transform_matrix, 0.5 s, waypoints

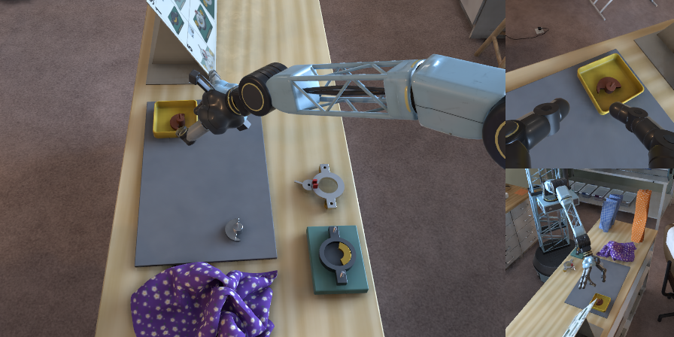R 1125 -73 109, 69 3 -72, 12 -99 8, 50, tips 0 -38 176, 30 124 157, 0 35 178, -30 123 158. Camera 583 498 952, 33 -51 -80, -83 -56 2
matrix: 0.710 0.120 0.694 1.125 0.139 -0.990 0.028 -0.073 0.691 0.077 -0.719 0.109; gripper: 0.050; thumb: 0.000 -0.038 0.176; index: 0.030 0.124 0.157; middle: 0.000 0.035 0.178; ring: -0.030 0.123 0.158

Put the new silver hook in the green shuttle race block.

matrix: 0.759 0.238 0.605 0.960 0.236 -0.968 0.085 0.021 0.606 0.079 -0.791 0.108; index: 0.030 0.124 0.158; middle: 0.000 0.036 0.178; ring: -0.030 0.125 0.157
